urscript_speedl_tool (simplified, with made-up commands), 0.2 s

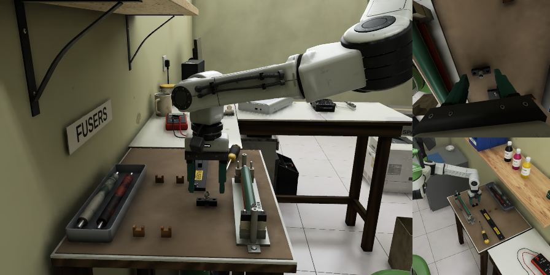R 3 350 723, 0 100 0, -100 0 4, 58. Base. Camera 398, 0 31 95, 100 0 0

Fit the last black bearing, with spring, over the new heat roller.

speedl(in_tool([0.001, 0.001, 0.088, 0.00, 0.00, 0.04]), a=5)
rq_move(97)
set_base([0.000, 0.000, 0.00])
